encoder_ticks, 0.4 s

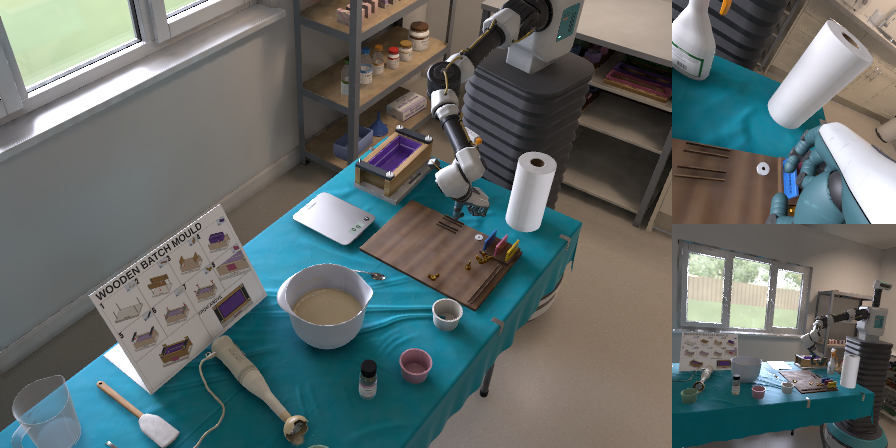R joints -9 74 66 114 -89 -108, 242 -584 128, -7 1 -100, 17 99 0, 12, tips 17 28 107, 18 66 108, 6 43 74, -10 41 66, -22 39 59. Torso joints 407. Base. Camera 1145 -1820 1434, -57 47 -67, 63 77 0
1941,2891,2800,3345,1040,820,12,17,28,107,18,66,108,6,43,74,-10,41,66,-22,39,59,407,0,0,2048

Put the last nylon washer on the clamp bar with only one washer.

1937,2893,2803,3349,1044,819,12,17,27,107,18,66,108,6,43,74,-10,41,66,-21,40,59,407,-1,-5,2111
